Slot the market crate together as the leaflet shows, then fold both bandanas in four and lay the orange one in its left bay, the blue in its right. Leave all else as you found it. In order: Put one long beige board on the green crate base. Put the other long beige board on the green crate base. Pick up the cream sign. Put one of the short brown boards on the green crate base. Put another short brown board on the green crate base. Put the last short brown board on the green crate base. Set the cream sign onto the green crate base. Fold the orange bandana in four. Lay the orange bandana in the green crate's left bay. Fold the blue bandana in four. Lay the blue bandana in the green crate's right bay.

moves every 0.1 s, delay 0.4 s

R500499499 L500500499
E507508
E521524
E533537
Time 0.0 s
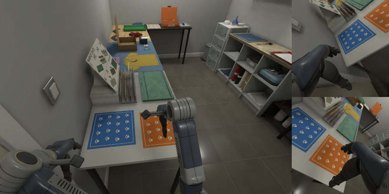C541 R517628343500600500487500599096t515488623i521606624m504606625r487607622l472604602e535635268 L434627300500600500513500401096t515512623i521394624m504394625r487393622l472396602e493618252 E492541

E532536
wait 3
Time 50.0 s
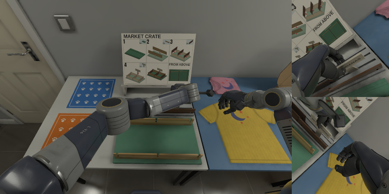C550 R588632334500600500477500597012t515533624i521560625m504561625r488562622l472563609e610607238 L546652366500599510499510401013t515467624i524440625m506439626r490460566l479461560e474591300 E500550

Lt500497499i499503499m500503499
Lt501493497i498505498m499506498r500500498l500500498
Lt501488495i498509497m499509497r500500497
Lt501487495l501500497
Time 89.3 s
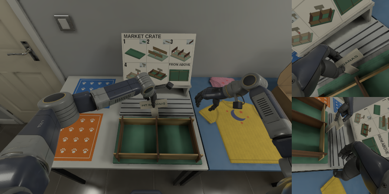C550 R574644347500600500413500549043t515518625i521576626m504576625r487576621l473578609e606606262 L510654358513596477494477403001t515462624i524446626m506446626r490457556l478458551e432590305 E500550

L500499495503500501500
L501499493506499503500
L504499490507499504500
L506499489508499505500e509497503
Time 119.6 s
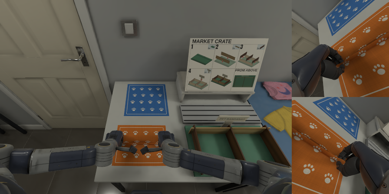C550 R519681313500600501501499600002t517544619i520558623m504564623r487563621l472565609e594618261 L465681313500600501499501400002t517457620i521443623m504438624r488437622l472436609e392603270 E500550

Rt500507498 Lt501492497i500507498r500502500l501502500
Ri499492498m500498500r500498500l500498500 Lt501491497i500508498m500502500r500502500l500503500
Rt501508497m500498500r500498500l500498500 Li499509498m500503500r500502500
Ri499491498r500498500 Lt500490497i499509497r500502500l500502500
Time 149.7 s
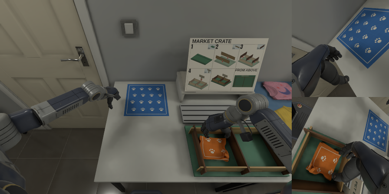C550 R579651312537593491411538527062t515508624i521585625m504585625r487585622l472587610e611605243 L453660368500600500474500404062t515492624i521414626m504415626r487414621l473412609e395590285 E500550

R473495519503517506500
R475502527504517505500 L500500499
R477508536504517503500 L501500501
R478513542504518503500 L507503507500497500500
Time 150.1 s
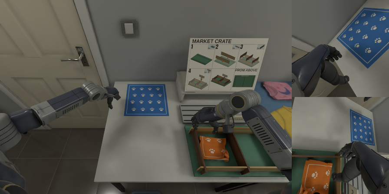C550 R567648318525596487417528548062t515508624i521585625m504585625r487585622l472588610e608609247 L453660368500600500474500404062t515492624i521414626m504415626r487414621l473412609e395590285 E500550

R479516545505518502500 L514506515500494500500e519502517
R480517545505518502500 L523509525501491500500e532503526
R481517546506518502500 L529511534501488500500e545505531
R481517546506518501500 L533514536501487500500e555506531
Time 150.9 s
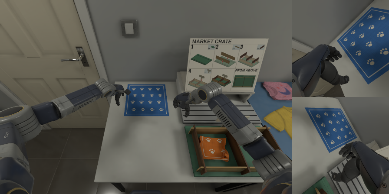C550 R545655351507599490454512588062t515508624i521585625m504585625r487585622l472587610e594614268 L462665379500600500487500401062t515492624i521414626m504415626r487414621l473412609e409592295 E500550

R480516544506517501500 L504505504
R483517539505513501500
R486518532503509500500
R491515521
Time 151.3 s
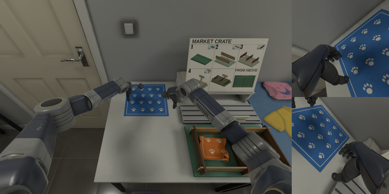C550 R536663371502600494480506598062t515508624i521585625m504585625r487585622l472587610e582612281 L473672391500600500498500400062t515492624i521414626m504415626r487414621l473412609e431594302 E500550

R496509511502501500500
R500504504
hold
hold
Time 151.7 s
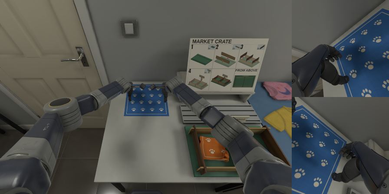C550 R529671389500600499500501600062t515508624i521585625m504585625r487585622l472587610e566606294 L474674393500600500499500400062t515492624i521414626m504415626r487414621l473412609e435594303 E500550

hold
hold
hold
hold
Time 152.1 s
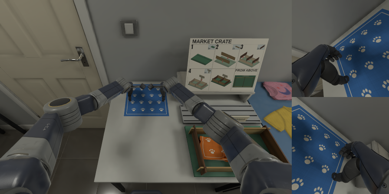C550 R527674392500600500500500600062t515508624i521585625m504585625r487585622l472587610e561605296 L474674393500600500499500400062t515492624i521414626m504415626r487414621l473412609e434594303 E500550

R501499497
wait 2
L500498498
hold
R499504499 L500505498
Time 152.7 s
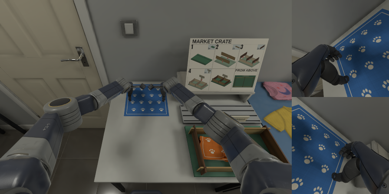C550 R528674392500600501500499600062t515508624i521585625m504585625r487585622l472587610e562605296 L474674393500600500499500400062t515492624i521414626m504415626r487414621l473412609e434594303 E500550

R498514499 L499515497
R498518498 L499519497
R500513498 L499514498
R501506498 L500506498
hold
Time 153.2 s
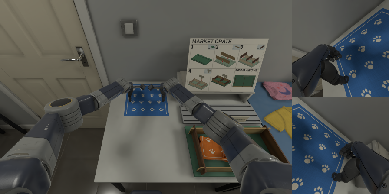C550 R527676392500600501500499600062t515508624i521585625m504585625r487585622l472587610e561605296 L474676393500600500499500400062t515492624i521414626m504415626r487414621l473412609e435595303 E500550

L500501497
hold
Lm501499500
Rt500505500i500495500m500496500r500496500l500497500 Lt500496500i500502500m501504500r500504500l500504500
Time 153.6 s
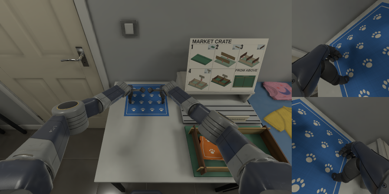C550 R527681392500600501500499600062t515508624i521585625m504585625r487585622l472587610e557605296 L474681393500600501499501400062t515492624i521414626m504415625r487414621l473412609e439597302 E500550

Rt500502500i500499500m500499500r500495500l500495500 Lt500495500i500503500r500505500l500505500
Rt500506500i500497500m500499500r500495500l500495500 Lm500504500
Rt500509500i500497500m500499500r500496500l500496499 Li500503500
Lt500499500i500499500r500503500l500503500
Rm500498500r500498500 Lt500494500i500502500m500502500r500503500
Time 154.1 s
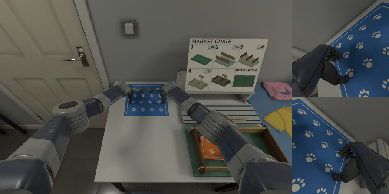C550 R527681392500600501500499600059t515509624i521583625m504584625r487584622l472585610e557605297 L474681393500600501499501400061t515491624i521415626m504416625r487416621l473415609e439597302 E500550

Rt501506500i500497500m500497500r500497500l500498500 Lt500493500r500503500l500503500
Rm500497500r500497500 Li500503500
Rr500497500l500497500 Lt501494500i500503500m500503500r500503500l500503500
Rm500498500r500497500l500497500 Li500503500r500503500l500503500
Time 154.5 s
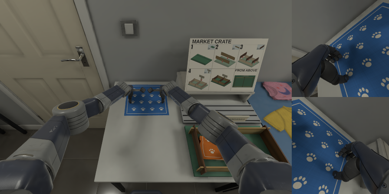C550 R527680392500600500500500600052t515515624i521580625m504583625r487579622l473580609e557605297 L474681393500600501499501400056t515489624i520417626m504419625r487420621l473419609e439597303 E500550

Rt500502500i500499500 Lm500503500r500503500l500503500
Rt500501500r500498500l500498500 Li500502500m500502500r500503500l500503500
Rm500499500 Lt500499500i501502500m500502500r500503500l500503500
Rt500503500i500499500m500498500r500499500 Lt500497500i500503500m500502500
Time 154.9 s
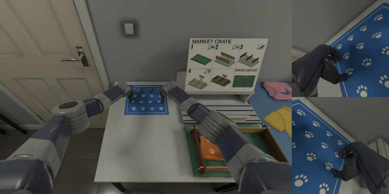C550 R527680392500600500500500600046t515518624i521578625m504580625r487576622l473578609e557605297 L474681393500600500499500400049t515484624i520419626m504421625r487423621l473421609e439597303 E500550

Rt500506500i500497500l500499500 Lt500494499i500504499m500503500r500502500l500502500
Rm500498500r500499500 Li500505499r500502500
Rt501506499i500497500m500498500r500498500l500498500 Lt500494499m500503499r500502500l500502500
Rt501506499i500497500m500497500r500497500l500498500 Lt500496500i500503500r500502500l500502500
Ri500497500l500497500 Lt500496500m500502500r500502500l500502500
Rt500504500m500498500r500498500 Li500502500m500502500r500502500l500502500
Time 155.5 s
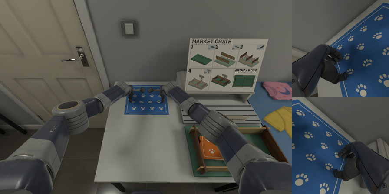C550 R527680392500600500500500600043t515519624i521576625m504577625r487573622l473575609e557605297 L474681393500600500499500400042t515481624i521423626m504425625r487428621l473426609e439597303 E500550

Ri500497500m500498500r500498500l500498500 Lt500496500i500503500r500502500l500502500
Rt500502500m500498500r500498500l500498500 Lm500502500r500502500l500503500
Rt500502500i500497500m500498500r500498500l500497500 Lt500498500r500502500
Rt500501500m500498500r500498500 Lm500502501r500502500l500503500
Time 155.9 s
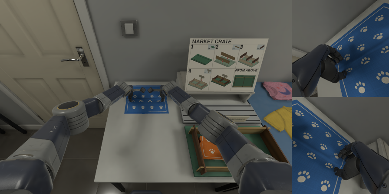C550 R527680393500600501500499600034t515525624i521573625m504575625r487571622l472573609e557605297 L474681393500600500499500400034t515476624i521426625m504428624r487430621l473428609e439597302 E500550

Rt500499500r500498500 Lt500501500r500502500
Rr500498500l500498500 Lr500502500
Rt500501500i500498500m500499500 Lt500499500i500501500m500502500l500501500
Rt500503500i500497500m500498500 Lt500496500i500503500
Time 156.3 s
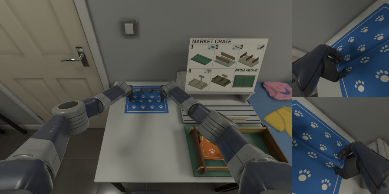C550 R527680393500600501500499600028t516528624i521570625m504572625r487568622l472569609e557605297 L474681393500600500499500400028t515473624i521429625m504431625r488433621l472432609e439597302 E500550

L499500498
Rt500504499i500497499m500498500r500499500l500499500 L499500498t500495499i500503500m500502500r500501500l500501500
R500501498i500497499m500498500r500498500l500498500 Lt500496499i500503500m500503500r500502500l500502500
Rt500503500 Lt500496499r500503500l500503500
hold
Rr500499500 Lt500498500i500502500m500502500r500502500
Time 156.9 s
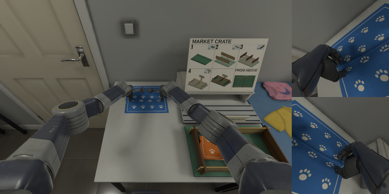C550 R527680393500600501500499600024t516530624i521568625m504569625r487565622l472567609e557605297 L474681393500600500499500400024t515471624i521432625m504433625r488435621l472434609e439597302 E500550

Rt500501500i500499500m500499500r500499500l500499500 Ll500501500
Rt500501500i500498500m500498500r500498500 Lt500498500r500502500l500501500
Rl500499500 Lt500498500i500502500m500502500l500502500
Rt500502500l500499500 Lr500502500
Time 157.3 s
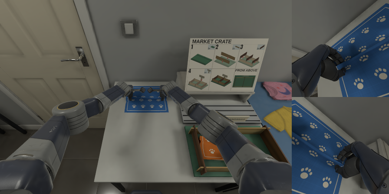C550 R527681393500600501500499600019t516533623i521565624m504568625r487564622l472565609e557605297 L474681393500600501499501400017t515467623i521434625m505436625r488438621l472436609e439597302 E500550

Ri500499500m500499500r500499500l500498500 Lt500498500i500502500l500502500
Rt500504499i500498500m500498500 Lt500497499i500503499m500502499r500502500
Rt501510497i500494499m500496499r500499500 Lt501491497i500506498m500504499l500502500
R501500498t501516495i500491498m500495499r500499500l500499500 Lt501484494i500509497m500505498
Rt501514495m500495499r500498500l500499500
Ri500494498r500498500l500498500 Li500505499m500503499r500501500
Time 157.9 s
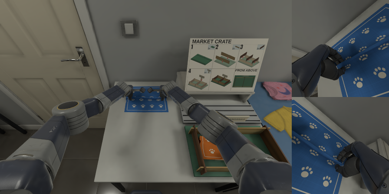C550 R527681392500600501500499600014t516535623i521563624m504565625r488561622l472563609e557605297 L474681393500600501499501400011t516464623i521437625m505439625r488441621l472439609e439597302 E500550

Rt501509496i499493498m500497499r500497500l500497500 Ll501501500
L500498498i499506498r500502500
Rr500498500 Lt501491497i499507498m500503500l500502500
Rt501510496i500492498m500497500l500499500
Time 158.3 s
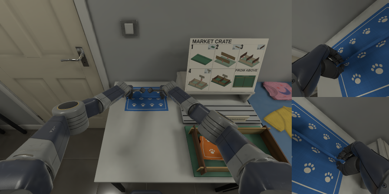C550 R527681392500600501500499600000t516544621i521558624m504560624r488560622l472562609e557605296 L474681392500600500499500400000t516456620i521442623m505443623r488443621l472441609e439597302 E500550

Rr500499500 Lt501490496m500504499r500501500
R501499498r500499500l500499500 Lt501489496i500508498r500502500l500502500
Rt501512496i500491497m500497499r500498500l500498500 L500498498i500509497m500504498
R500498498 L500497498
Rt501512495i499491497m500497499 Lt501488495m500505499r500501500
Rt501512495i499490497m500496499r500499500l500499500 Ll500501500
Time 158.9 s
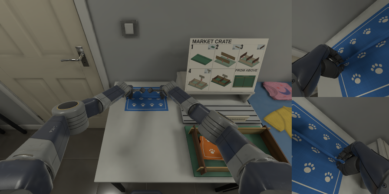C550 R527681392500600501500499600000t516544621i521557624m504558624r488556622l472559609e557605296 L474681393500600500499500400000t516455621i520442624m504444624r488445621l472443609e439597302 E500550

Rr500499500l500499500 Li500510497m500505498r500501500
Rt501513495 Lm500505498
Ri499489496r500498500l500498500 Lr500501500
Rt501514494m500496499 Lt502487495l501501500
Ri499488496 Lr500501500
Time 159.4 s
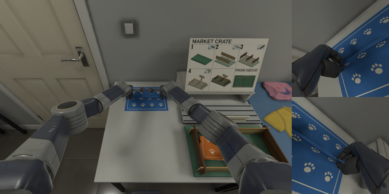C550 R527680392500600501500499600000t516544622i521558625m504557624r488554622l472556609e558605296 L474680392500600500499500400000t516455621i521442625m504445625r488447621l472445609e439597302 E500550

Li499510497m501505498
Lt502487494r500501500l500501500
Rt501515494l500499500 Lt502486494i498511496m500506498
Rm501496498r500499500 Lr500501500
R500494498 L500494498l500501500
R500485498i499487495 L500485498r500501500
R500478498t501515493m500495498 L499478498t502485494m501506497
R501476498 L499476498
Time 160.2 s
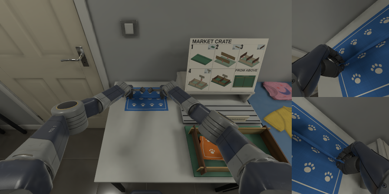C550 R527680392500600501500499600000t516544622i521558625m504556625r488552622l472554609e558605296 L474680392500600500499500400000t516455622i522443625m504446625r488449621l473447609e439597302 E500550

R500481498 L499481497e491491503
L500490498
hold
R501499499
